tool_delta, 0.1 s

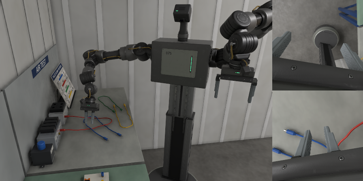R -301 694 1170, -6 92 -38, -99 0 15, 28. L 378 338 758, 0 100 0, -92 0 38, 110. Base. Camera 1710, 0 38 93, 100 0 0

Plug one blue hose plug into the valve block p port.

R498477504509500481500 L500500500 B500500500
